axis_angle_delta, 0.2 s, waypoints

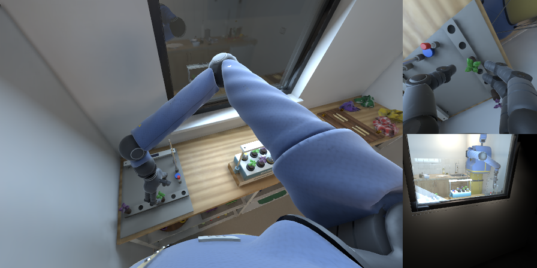R 447 136 150, 0 -1 -100, -86 50 0, 60, tips 0 -42 177, 15 41 179, -15 40 178. Base. Camera 135 -17 888, 66 -14 -74, -21 -98 0

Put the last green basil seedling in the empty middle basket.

position: -0.4 0.9 -0.3; rotation: 0.93 0.36 0.02 0.4; gripper: 6.0; thumb: 0.0 0.0 0.0; index: 0.0 0.0 0.0; middle: 0.0 0.1 0.0
base: 0.0 0.0 0.0
